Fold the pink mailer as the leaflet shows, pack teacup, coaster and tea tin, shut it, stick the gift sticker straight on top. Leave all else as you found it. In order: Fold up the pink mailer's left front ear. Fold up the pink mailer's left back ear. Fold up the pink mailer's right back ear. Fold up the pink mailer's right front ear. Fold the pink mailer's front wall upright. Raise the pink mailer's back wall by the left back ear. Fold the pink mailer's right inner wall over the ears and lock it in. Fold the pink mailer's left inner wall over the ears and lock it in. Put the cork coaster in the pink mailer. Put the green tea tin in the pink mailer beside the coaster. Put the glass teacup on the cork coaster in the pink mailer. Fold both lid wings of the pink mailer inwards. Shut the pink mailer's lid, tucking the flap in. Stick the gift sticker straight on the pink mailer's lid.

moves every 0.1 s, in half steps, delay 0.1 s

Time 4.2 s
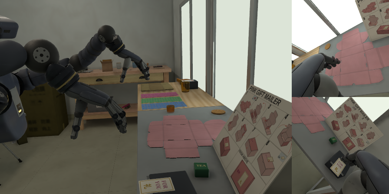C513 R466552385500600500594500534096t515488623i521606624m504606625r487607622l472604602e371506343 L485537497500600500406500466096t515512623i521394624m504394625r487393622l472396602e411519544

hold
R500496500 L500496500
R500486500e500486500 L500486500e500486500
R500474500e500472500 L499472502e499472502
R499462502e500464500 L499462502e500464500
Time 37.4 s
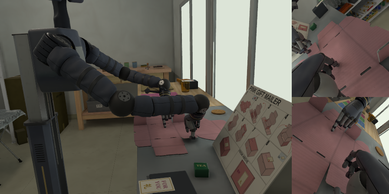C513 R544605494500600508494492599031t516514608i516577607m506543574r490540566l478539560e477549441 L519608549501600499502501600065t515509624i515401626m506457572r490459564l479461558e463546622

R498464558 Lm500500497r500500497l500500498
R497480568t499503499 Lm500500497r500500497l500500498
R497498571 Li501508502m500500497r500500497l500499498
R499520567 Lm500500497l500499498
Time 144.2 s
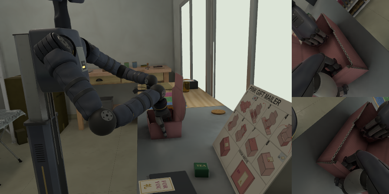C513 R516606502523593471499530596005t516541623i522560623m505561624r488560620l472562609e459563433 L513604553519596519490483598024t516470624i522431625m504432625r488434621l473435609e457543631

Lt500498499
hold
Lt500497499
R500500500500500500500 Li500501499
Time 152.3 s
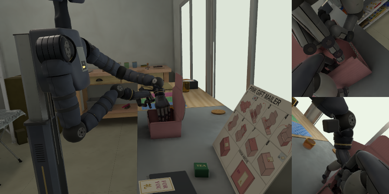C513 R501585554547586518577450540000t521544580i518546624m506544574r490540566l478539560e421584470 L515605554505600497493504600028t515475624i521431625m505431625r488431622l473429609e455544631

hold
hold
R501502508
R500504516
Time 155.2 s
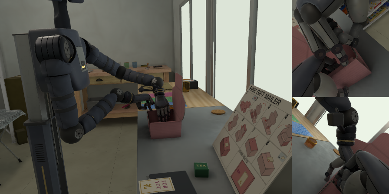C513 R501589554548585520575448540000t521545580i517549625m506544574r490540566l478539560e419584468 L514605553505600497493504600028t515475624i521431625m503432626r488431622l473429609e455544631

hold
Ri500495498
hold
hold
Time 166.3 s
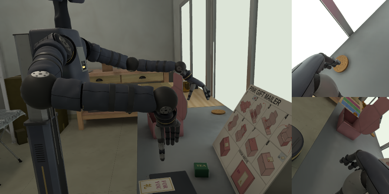C513 R510585423500600502514498599094t515492624i521600626m504603626r487598623l471594607e433525387 L576585589501600500401501516096t515513623i521397625m504394625r487393622l472396602e475531617

Rl500504498
Rl500502499
hold
hold
B503500500
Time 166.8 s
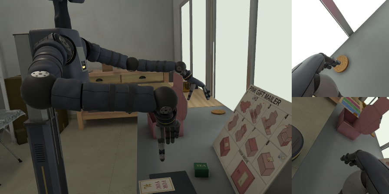C513 R510585423500600502514498599096t515488623i521606624m504606625r487607621l472605602e433525387 L576585589501600500401501516096t515513623i521397625m504394625r487393622l472396602e475531617

B513500500
B528500500
B542500500
B550500500
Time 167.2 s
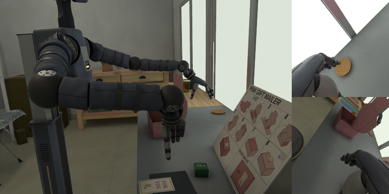C513 R517585423501600502514498599096t515488623i521606624m504606625r487607621l472605602e439525388 L583584589502600500401502516096t515513623i521397625m504394625r487393622l472396602e481531618

B550500500
B544500500
B532500500
B516500500
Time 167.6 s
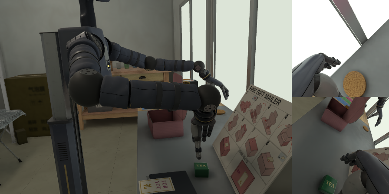C513 R540586424499600502514498599096t515488623i521606624m504606625r487607621l472605602e461525389 L606586590501600500401501516096t515513623i521397625m504394625r487393622l472396602e503531618

hold
hold
hold
hold
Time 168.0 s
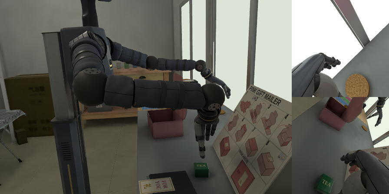C513 R540585424500600502514498599096t515488623i521606624m504606625r487607621l472605602e465525389 L607585590502600500401502516096t515513623i521397625m504394625r487393622l472396602e507530618

hold
hold
hold
R494528498500498500500t500501500i500499500m500499500r500499500l500499501 L497510500
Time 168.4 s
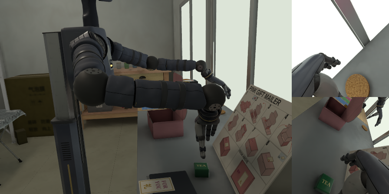C513 R541586424500600502514498599096t515488623i521606624m504606625r487607621l472605602e465525389 L607586590501600500401501516096t515513623i521397625m504394625r487393622l472396602e507531618

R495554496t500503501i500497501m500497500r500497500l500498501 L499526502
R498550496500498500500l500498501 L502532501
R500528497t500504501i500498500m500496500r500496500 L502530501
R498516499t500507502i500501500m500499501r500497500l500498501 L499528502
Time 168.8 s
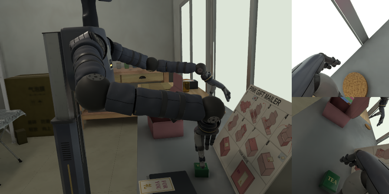C513 R540595423500600502513498599096t515491624i521601626m504603625r487604621l472602603e465528390 L607591590501600500401501516096t515513623i521397625m504394625r487393622l472396602e506532617

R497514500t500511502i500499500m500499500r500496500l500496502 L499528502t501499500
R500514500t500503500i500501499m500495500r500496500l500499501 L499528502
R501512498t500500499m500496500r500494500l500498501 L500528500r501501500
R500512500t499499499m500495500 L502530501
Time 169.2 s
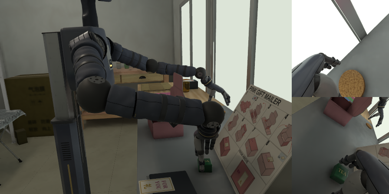C513 R540598423500600502513498599084t516499625i521596627m504599625r487598621l472600605e465530391 L607597590501600500401501516096t515512623i521397625m504394625r487393622l472396602e506535615

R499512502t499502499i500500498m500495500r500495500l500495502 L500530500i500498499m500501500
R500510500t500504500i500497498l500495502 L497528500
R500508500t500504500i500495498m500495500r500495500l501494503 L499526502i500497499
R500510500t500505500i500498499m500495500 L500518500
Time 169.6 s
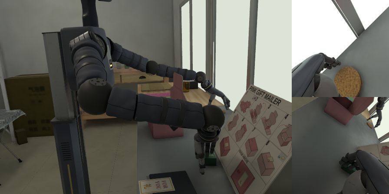C513 R540600423500600502513498599078t515501624i521593626m504594625r488593621l472594607e466532391 L607604590501600500401501516096t516512623i521399626m504395625r488394622l472396602e507538612

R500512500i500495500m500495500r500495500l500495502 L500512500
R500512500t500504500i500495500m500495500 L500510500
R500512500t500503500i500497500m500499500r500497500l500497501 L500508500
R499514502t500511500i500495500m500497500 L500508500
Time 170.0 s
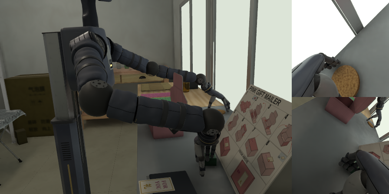C513 R540603423500600502513498599067t515506624i521587625m504587625r488587621l472589609e466533392 L607607590501600500401501516096t516512623i521396625m504395625r488394622l472396602e507539611

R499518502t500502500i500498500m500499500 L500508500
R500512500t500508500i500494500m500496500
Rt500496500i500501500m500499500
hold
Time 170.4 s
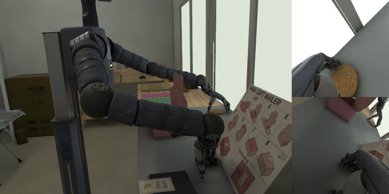C513 R540606423500600502513498599056t515513625i521583625m504585625r488586621l472588610e466534393 L607608590501600500401501516096t516512623i521396625m504395625r488394622l472396602e507539610

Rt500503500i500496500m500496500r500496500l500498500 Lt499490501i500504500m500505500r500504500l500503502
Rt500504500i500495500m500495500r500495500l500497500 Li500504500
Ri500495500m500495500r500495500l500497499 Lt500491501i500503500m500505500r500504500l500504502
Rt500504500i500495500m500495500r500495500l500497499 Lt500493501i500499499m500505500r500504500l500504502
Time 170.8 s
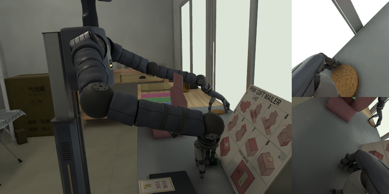C513 R540606423500600502513498599052t515513625i521580625m504581625r488582621l473585610e466534393 L607608590502600500401502516086t515503624i521403627m504399625r488398622l472398604e507539610

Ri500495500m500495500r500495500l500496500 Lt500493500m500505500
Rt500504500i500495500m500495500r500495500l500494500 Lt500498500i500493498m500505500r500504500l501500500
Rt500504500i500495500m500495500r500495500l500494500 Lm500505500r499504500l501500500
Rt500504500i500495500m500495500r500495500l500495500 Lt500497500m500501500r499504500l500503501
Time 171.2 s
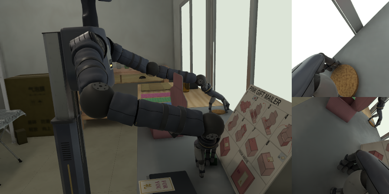C513 R540605423500600502513498599042t515517625i521574625m504575625r488576621l473579609e466534393 L607608590502600500401501516082t515500624i521401626m504404625r488402622l472401605e507539610

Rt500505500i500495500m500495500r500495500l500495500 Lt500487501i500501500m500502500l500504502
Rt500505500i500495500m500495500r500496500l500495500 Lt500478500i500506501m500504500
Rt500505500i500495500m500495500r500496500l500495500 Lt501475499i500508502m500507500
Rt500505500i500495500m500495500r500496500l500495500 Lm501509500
